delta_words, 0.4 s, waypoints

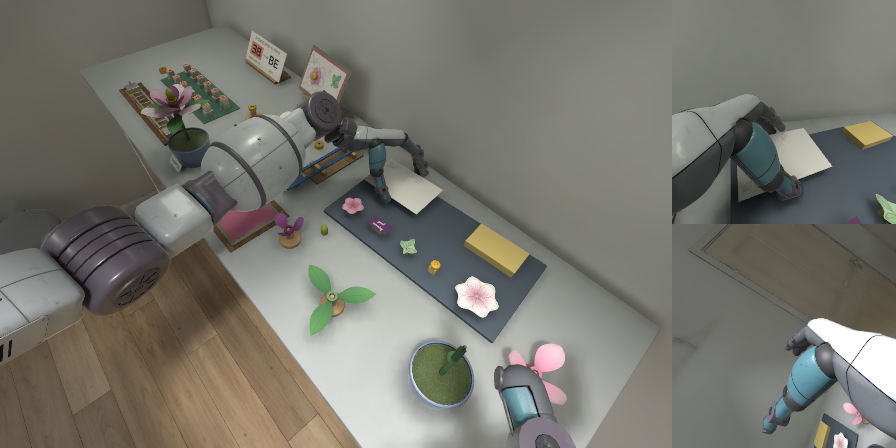R 160 187 12, 31 -7 95, 95 -2 -31, 119, tips 21 -14 152, 30 130 154, 6 130 155. L 161 582 568, 45 78 -43, -76 9 -64, 98, tips 22 1 153, 30 -116 155, 6 -119 155. Camera 1473, 1 79 61, 100 -1 0

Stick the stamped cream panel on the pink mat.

R up 1t500500500 L up 2 close 15t499497500i500500500m500503500
